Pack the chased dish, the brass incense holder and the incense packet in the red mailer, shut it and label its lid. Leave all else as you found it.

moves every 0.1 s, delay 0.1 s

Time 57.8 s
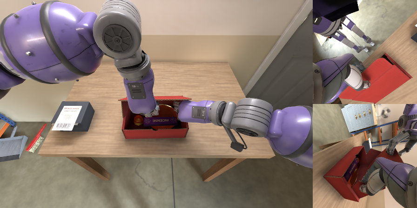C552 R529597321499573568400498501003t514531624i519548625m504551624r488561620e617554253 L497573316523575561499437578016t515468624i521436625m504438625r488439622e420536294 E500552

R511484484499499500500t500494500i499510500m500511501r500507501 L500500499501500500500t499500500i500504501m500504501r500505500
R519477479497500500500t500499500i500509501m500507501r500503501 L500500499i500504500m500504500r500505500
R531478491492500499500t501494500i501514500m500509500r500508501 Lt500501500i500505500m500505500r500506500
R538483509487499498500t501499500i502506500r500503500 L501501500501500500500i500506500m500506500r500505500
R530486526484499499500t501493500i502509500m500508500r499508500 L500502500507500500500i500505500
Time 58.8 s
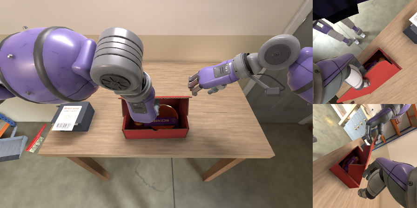C552 R542583334499594533400499498036t515520624i521571626m504571625r488575622e617542263 L497575315522555580499417557001t515465624i521449624m504448625r488451622e418538293 E500552

R463507526487500499500 L499505497518500500500r500504498
R456512517489501500500e460505536 L500506497518500501500t502480492i499510496m500505498
R450516513490501500500e457505532 L500507497519500501500
R449517512491501499500e454506529 L500507498519501500500
R450518511492500499500e452506525 L500508499518501500500
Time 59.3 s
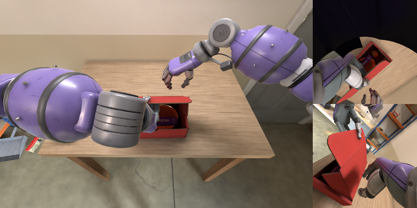C552 R520589345500599510400500498035t515522624i521572626m504571625r488572621e594546286 L497577314522525594500403526000t515463624i520449624m504449625r487452622e420543292 E500552

R452518509493500500500e453506520 L500509499519500500500
R467516502495500500500 L500509499519499500500
R484515493 L500509499519500500500
R497509492 L500509500519500500500
R500503497 L500509501520500500500
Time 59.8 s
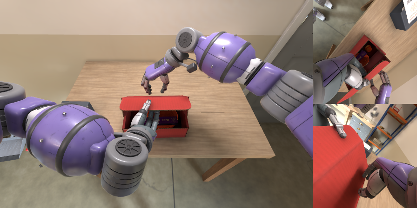C552 R503597345501600500400501498035t515522624i521572626m504571625r488572621e575549295 L497580314523494597501400493000t515463624i520449624m504450625r487452622e423551291 E500552

R500501500500500501500 L500509502520500500500
L500510503519501500500
L500510504519500500500e503519491
Ri501500500 L500511504519500500500e501523486
L500516507517501500500e498523484
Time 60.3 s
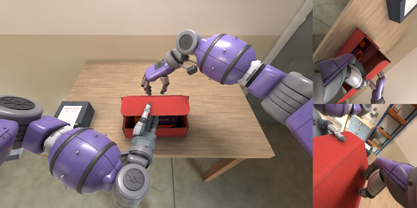C552 R503597345500600500400500498035t515522624i520571625m504571625r488572621e576550294 L497584314523464591501407463000t515463624i520449624m504450625r487452622e426559288 E500552

L500519510513501500500t501484494i500508497m501503498e498519486
L499515509t500493498i500502499m500501499r500501500e499512490
L500506506502500501500t500499500i500498501m500499501r500499500
L500502504t501500500i500496501m499498501r500499500
Lm500497501r500498500
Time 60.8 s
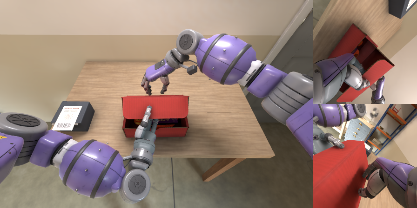C552 R503597346499600501400499499035t515522624i521571625m504571625r488572621e576550294 L497589317523447582501416446002t514467625i520451624m504451624r487452622e425567282 E500552

hold
Lr500499500
Ri501501500 L500501503495499499500t500494498
L500501503491499499500i500498500m500499500r500499500
L500502504489500500500t500494498i500497500m500497500r500497500
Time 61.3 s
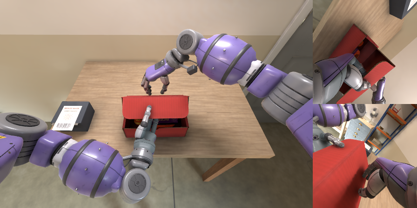C552 R503597346499600501400499499035t515522624i521571625m504571625r488572621e576550294 L497590317523451584501414449009t514472625i520448625m504448625r487450622e425567282 E500552

L500502504488500500500t501492498i500498500m500498500r500498500
L500502504488500500500t501494497i500493500m500491500r500493500
R500502499 L500502504488500500500t501492497i500495500m500494500r500492500
Ri502501500 L500502504487500500500t501497498i501491501m500490501r501491500
L500502503486500500500t502495499i501495501m500495501r500492500
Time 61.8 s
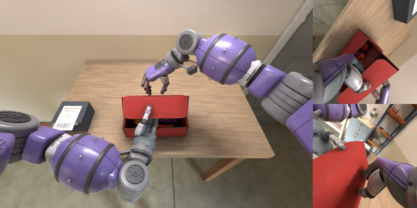C552 R503597346499600501400499499035t515522624i521571625m504571625r488572621e576550294 L497591318523466591500406465017t514473624i520442625m504441625r487444622e422565283 E500552

Ri502501501 L500502503486499500500t502500499i501492501m500493500r500491500
R500502498 L500502503487499500500t502497499i500496500m500497500r500494500
Ri501501501 L500502503488500500500t502502499i500494500m500494500r500493500
L499502503488500499500i500497500m500497500r500496500
L500502502487500499500t502503500i500494500m500494500r500494500
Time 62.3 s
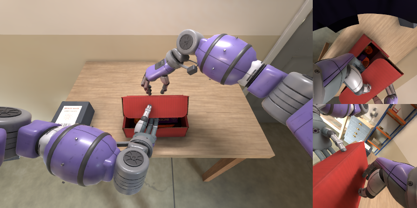C552 R503597346499600501400499499035t515522624i521571626m504571625r488572621e576550294 L497594318523489597501401489032t514478623i521432625m504432626r487431622e420562284 E500552

L500502502487500500500i500496500r500497500
R500503498 L500501503485500500500t503504501i500494500m500494500r500495500e497487507
L500500503483499500500
R500503497 L500498502481499499500t504502501r500497500
R500504497 L500497502480500499500
